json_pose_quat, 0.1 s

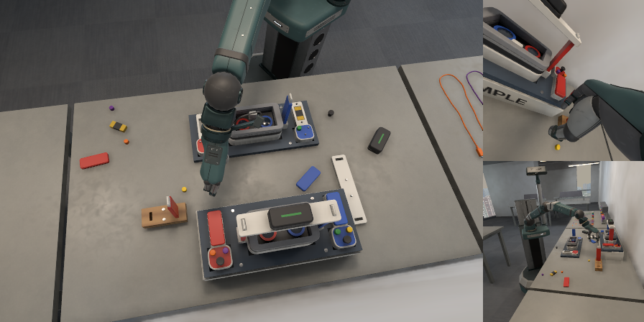R 688 447 136, 5 -1 -100, 80 61 3, 26, tips 15 18 125, 15 75 125, 6 44 74. Base. Camera 806 658 826, -27 -28 -92, -77 64 3
{"arm": {"position": [0.688, 0.447, 0.136], "rotation": [0.025, 0.444, 0.896, 0.006], "gripper": 0.026, "thumb": [0.015, 0.018, 0.125], "index": [0.015, 0.075, 0.125], "middle": [0.006, 0.044, 0.074]}, "base": [0.000, 0.000, 0.000]}

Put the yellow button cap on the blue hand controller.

{"arm": {"position": [0.731, 0.401, 0.135], "rotation": [0.020, 0.488, 0.872, 0.008]}}
